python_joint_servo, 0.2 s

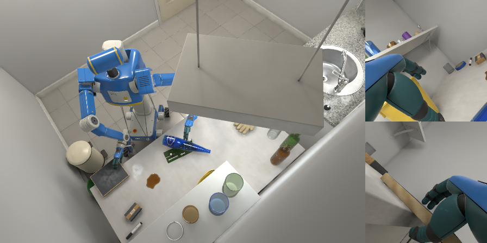R joints 97 5 -136 96 -156 100 -22, 595 -11 767, 76 -13 -64, 63 -11 77, 50, tips 15 15 125, 21 79 125, 4 79 125. L joints -35 55 51 116 105 -43 -32, 423 519 983, 61 -13 -78, -76 16 -63, 96, tips 15 12 123, 21 -106 124, 4 -106 125. Torso joints 510. Base. Camera 1044 632 2451, -44 -9 -89, -4 100 -8
right.servo_j([1.698, 0.084, -2.379, 1.675, -2.722, 1.749, -0.378])
right.gripper.move(0.050)
right.move_thumb(0.015, 0.015, 0.125)
right.move_index(0.021, 0.079, 0.125)
right.move_middle(0.004, 0.079, 0.125)
left.servo_j([-0.615, 0.959, 0.889, 2.033, 1.827, -0.743, -0.561])
left.gripper.move(0.096)
left.move_thumb(0.015, 0.012, 0.123)
left.move_index(0.021, -0.106, 0.124)
left.move_middle(0.004, -0.106, 0.125)
torso.move(0.510)
base.move(0.000, 0.000, 0.000)

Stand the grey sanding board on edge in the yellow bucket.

right.servo_j([1.712, 0.101, -2.367, 1.696, -2.719, 1.758, -0.362])
right.move_thumb(0.015, 0.014, 0.124)
